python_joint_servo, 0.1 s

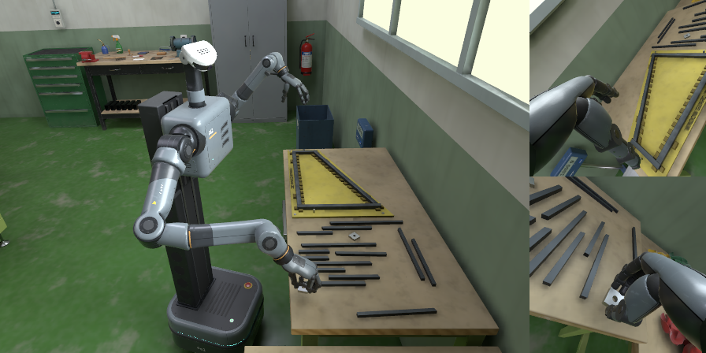R joints 3 61 -17 109 42 -53 26, 560 -369 49, 2 0 -100, 100 10 2, 27, tips 17 22 124, 25 67 125, 6 66 125, -13 42 57. L joints -31 54 75 129 95 -99 -6, 300 520 346, 6 -1 -100, -98 17 -6, 96, tips 17 13 122, 29 -106 123, 6 -107 125, -18 -107 121. Torso joints 707. Base. Camera 712 -1134 909, -29 81 -51, 95 31 -4
right.servo_j([0.055, 1.061, -0.303, 1.907, 0.739, -0.919, 0.459])
right.gripper.move(0.027)
right.move_thumb(0.017, 0.022, 0.124)
right.move_index(0.025, 0.067, 0.125)
right.move_middle(0.006, 0.066, 0.125)
right.move_ring(-0.013, 0.042, 0.057)
left.servo_j([-0.536, 0.949, 1.307, 2.251, 1.667, -1.720, -0.111])
left.gripper.move(0.096)
left.move_thumb(0.017, 0.013, 0.122)
left.move_index(0.029, -0.106, 0.123)
left.move_middle(0.006, -0.107, 0.125)
left.move_ring(-0.018, -0.107, 0.121)
torso.move(0.707)
base.move(0.000, 0.000, 0.000)

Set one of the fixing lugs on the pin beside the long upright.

right.servo_j([0.057, 1.064, -0.300, 1.920, 0.738, -0.931, 0.468])
right.gripper.move(0.013)
right.move_thumb(0.018, 0.035, 0.121)
right.move_index(0.025, 0.061, 0.123)
right.move_middle(0.006, 0.060, 0.123)
right.move_ring(-0.013, 0.043, 0.056)
